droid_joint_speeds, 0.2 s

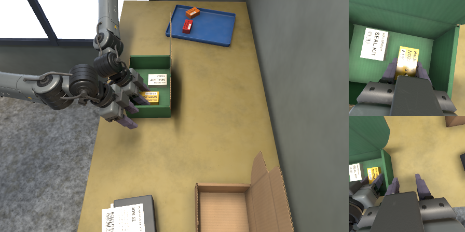R joints 11 -3 -19 91 -28 -74 14, 537 -16 120, 39 26 -88, 55 -83 0, 46. L joints 22 22 -63 88 2 -81 91, 478 122 24, 42 27 -87, 55 -84 0, 50. Torso joints 561. Base. Camera 863 -280 800, -28 43 -86, 84 54 0

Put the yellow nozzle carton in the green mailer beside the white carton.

[0.00, 0.00, 0.00, 0.00, 0.00, 0.00, 0.00, 0.51, 0.00, -0.01, 0.00, -0.01, 0.00, 0.01, 0.00, 0.13, 0.000, 0.000, 0.000, 0.00]
